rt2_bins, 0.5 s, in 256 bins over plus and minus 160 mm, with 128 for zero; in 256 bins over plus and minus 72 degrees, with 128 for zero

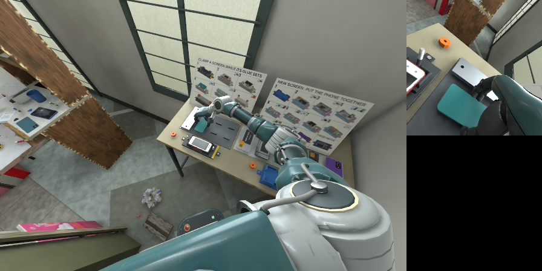R 611 -185 24, 0 0 -100, 71 71 0, 55, tips 15 12 124, 24 82 126, 6 81 125, -9 40 60, -21 41 54. Base. Head -18 57. Camera 121 -26 691, 51 -17 -84, -32 -95 0

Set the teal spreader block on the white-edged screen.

0 109 134 163 128 128 99 149 129 128 128 128 128 128 128 128 128 127 129 127 128 128 127 128 128 128 128 128
